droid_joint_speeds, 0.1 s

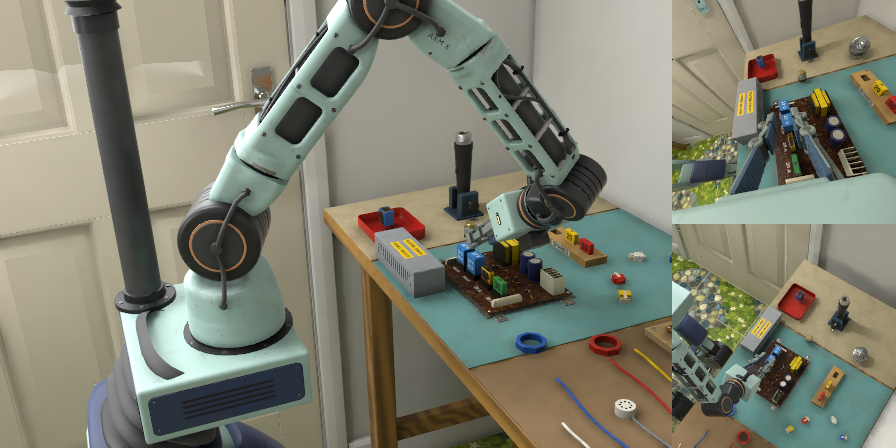R joints 23 32 7 112 53 68 39, 462 95 95, 0 81 -59, 100 0 0, 24. Torso joints 241. Base. Camera -121 -958 652, 27 87 -40, 94 -33 -6

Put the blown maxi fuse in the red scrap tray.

[0.04, 0.16, -0.05, -0.02, -0.04, -0.10, -0.15, 0.82, 0.000, 0.000, 0.000, 0.00]
